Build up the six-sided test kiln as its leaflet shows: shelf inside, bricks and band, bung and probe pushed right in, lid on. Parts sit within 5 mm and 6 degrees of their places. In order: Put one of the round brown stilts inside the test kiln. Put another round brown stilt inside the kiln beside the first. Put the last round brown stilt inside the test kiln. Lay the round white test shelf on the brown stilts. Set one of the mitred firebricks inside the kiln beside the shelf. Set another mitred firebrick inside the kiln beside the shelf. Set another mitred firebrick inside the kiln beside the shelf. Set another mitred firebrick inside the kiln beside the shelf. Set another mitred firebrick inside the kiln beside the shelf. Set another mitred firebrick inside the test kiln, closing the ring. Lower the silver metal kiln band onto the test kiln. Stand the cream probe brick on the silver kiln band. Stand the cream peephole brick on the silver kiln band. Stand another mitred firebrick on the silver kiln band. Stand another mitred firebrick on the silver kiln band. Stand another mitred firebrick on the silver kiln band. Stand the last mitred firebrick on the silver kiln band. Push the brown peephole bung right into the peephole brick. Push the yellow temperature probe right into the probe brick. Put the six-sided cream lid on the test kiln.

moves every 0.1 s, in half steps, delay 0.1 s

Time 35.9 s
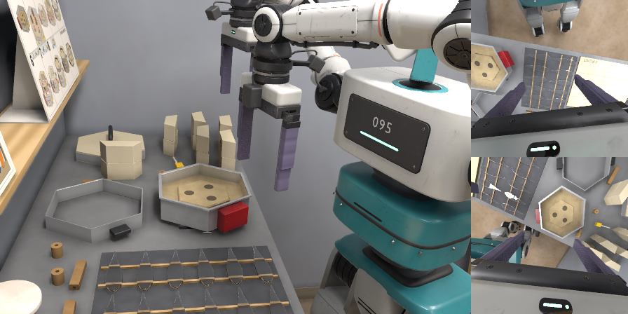C524 R506575514500600500453500588128e546522576 L518587440500600500547500411128e574511390

hold
B495500500
B483500500
B467500500
B454500500
B448500500
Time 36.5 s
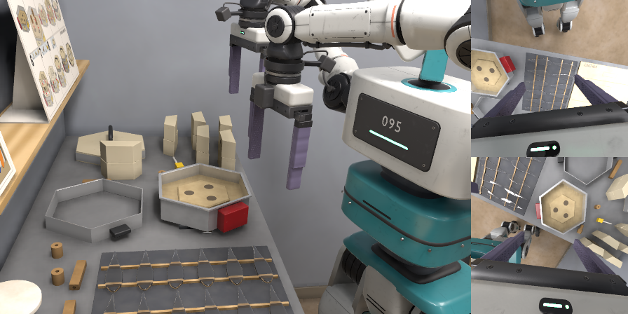C524 R517575520500600500453500588128e557522582 L529587446500600500547500412128e585511396

B450500500
B457500500
B470500500
B486500499
B498500494
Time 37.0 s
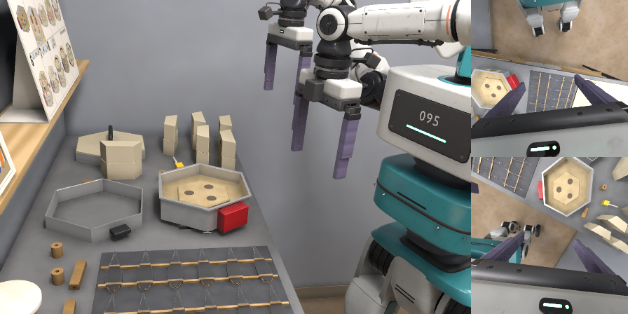C524 R536574530499600499453500588128e575522591 L548586456499600500546500411128e603511406

B503500484
B502500470
B500500457
R504498505 B499500447
L499500503 B499500438
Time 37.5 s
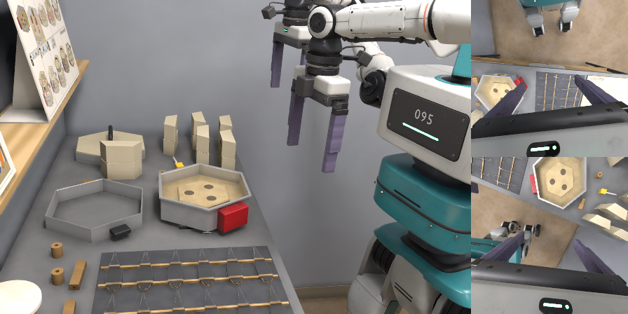C524 R542574541500600500465500594128e589522598 L543587467500600500535500406128e592511410

B500500432
L501500502 B500500428
B500500427
B499500428
B500500433
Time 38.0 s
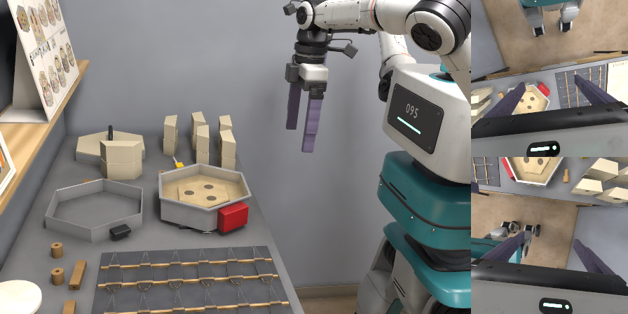C524 R561574565500600499492501600128e622523606 L542587493500600500508500400128e574511425

B500500440
B500500449
B500500460
B500500473
L499500498 B500500487
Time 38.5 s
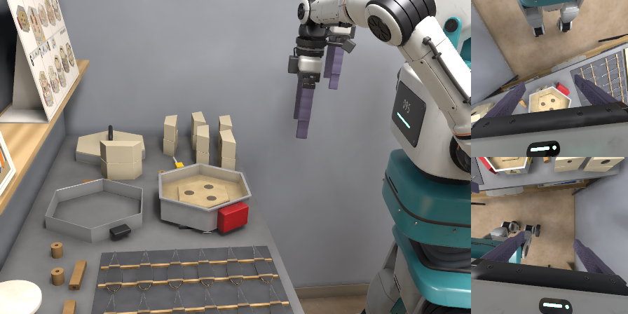C524 R576574577499600499510501600128e644523607 L545587509500600500490500400128e565511437

R497500499 L499500496 B504500498
B515500505
B530500509
B543500512
B552501515
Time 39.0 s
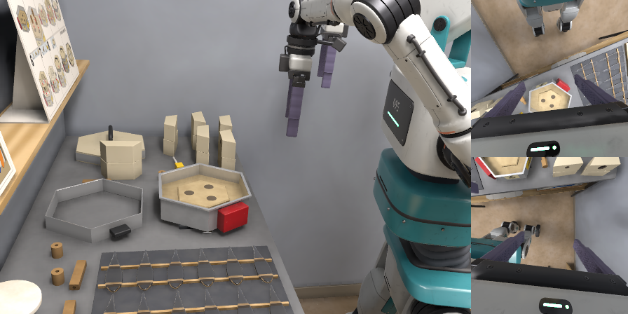C524 R563574577499600500508500600128e630522608 L534587508499600500492500400128e554511436

R497502499 B557501516
B558501516
B555501516
B549501514
B538500511
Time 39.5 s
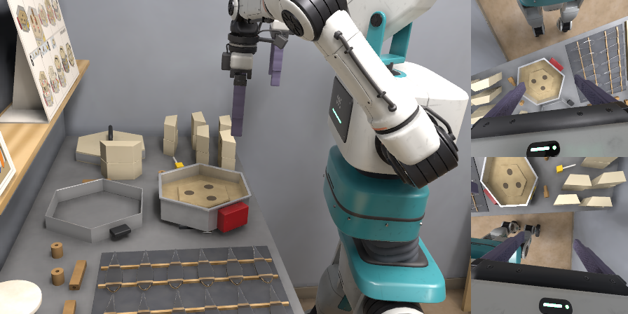C524 R527575574500600500502500600128e592522609 L501587504500600500498500400128e526511433

B524500507
B510500503
hold
hold
hold
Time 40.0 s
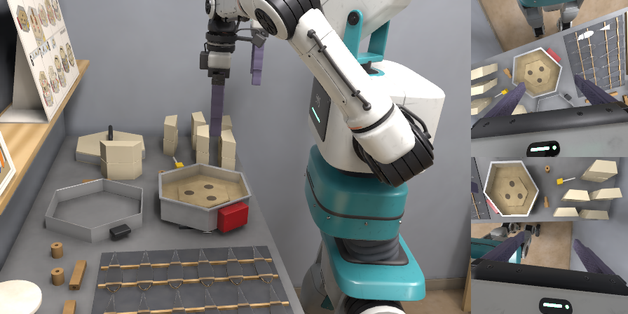C524 R520574573500600500500500600128e584522609 L495587503500600500499500400128e521511433

hold
hold
hold
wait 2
R501500502498502501500
R504502505498504501500
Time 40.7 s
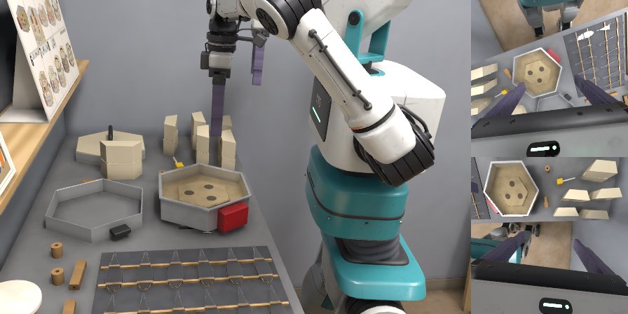C524 R519575573500600499501501600128e584523610 L495587503500600500499500400128e521511433

R506504509496504501500
R506504509494506502500e514516507
R506506510494508502500e518516508
R507506512493510503500e517522510
R507508512492510501500e517530515
